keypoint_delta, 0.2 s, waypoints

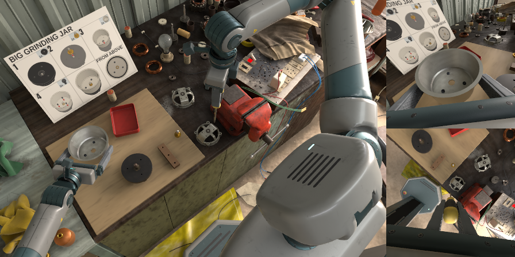R 73 751 515, 1 100 -1, 30 0 95, 29. L -362 989 461, 11 50 86, 99 0 -13, 122. Base. Camera 1080, 0 88 48, 100 0 0

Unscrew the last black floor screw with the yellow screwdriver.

R500500500509500528491500472 L500541500489500501509500498 B500500500
